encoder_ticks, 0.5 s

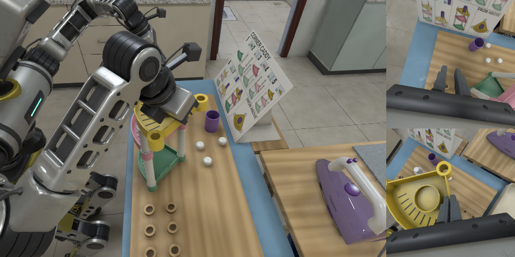R joints 115 38 -70 75 -75 98 -3, 511 -167 367, 33 37 -87, 76 -66 1, 2. L joints 129 58 -100 113 -88 88 58, 459 252 257, 50 4 -87, 8 -100 0, 18. Torso joints 303. Camera 495 -547 726, 8 69 -72, 100 -7 4
3358,2478,1246,2901,1194,3165,2012,2,3513,2714,911,3335,1048,3047,2710,18,303

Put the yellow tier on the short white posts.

3351,2404,1243,3027,1188,3104,2198,0,3513,2713,911,3335,1047,3047,2711,18,303
